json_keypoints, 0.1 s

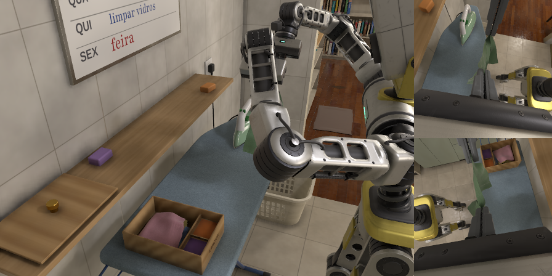R 380 -92 1280, 9 53 -85, 100 -6 7, 2. L 387 24 1289, 1 -64 -76, -100 6 -6, 2. Base. Camera 236 941 1653, 30 -81 -50, -94 -33 -2
{"right": {"points": [368.2, -154.7, 1381.5, 368.7, -90.9, 1279.3, 390.4, -92.2, 1280.9]}, "left": {"points": [386.2, 101.2, 1381.1, 376.3, 24.5, 1288.6, 398.0, 23.1, 1290.0]}, "base": [0.0, 0.0, 0.000]}

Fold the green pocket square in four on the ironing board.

{"right": {"points": [368.3, -154.7, 1381.5, 368.2, -91.0, 1279.2, 390.9, -92.4, 1280.8]}, "left": {"points": [386.2, 101.4, 1381.3, 375.7, 24.7, 1288.9, 398.5, 23.3, 1290.3]}}
